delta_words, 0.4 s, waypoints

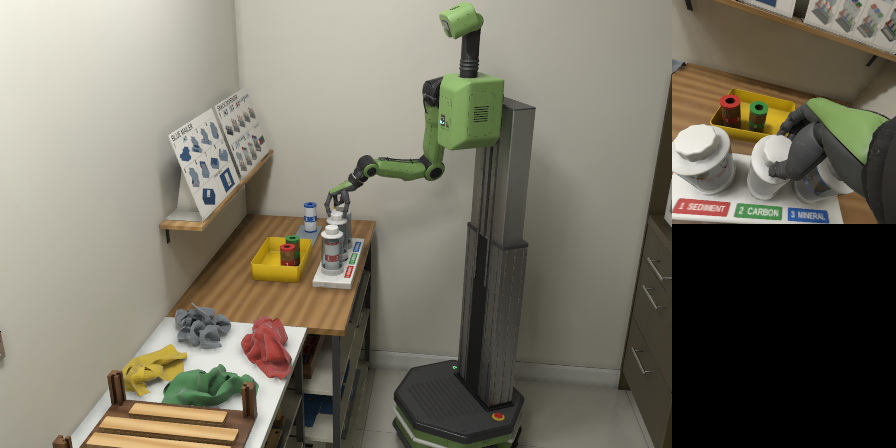R -3 926 2461, -10 96 -28, -92 2 39, 41, tips 15 15 125, 25 71 126, 6 70 125, -10 43 56. Base. Camera 1141, 0 37 93, 100 1 0

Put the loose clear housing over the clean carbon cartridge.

R up 21 near 4 tipaway 14 ccw 18 tipright 2 open 10t500494500i499507500m500507500r500500501 B500500499
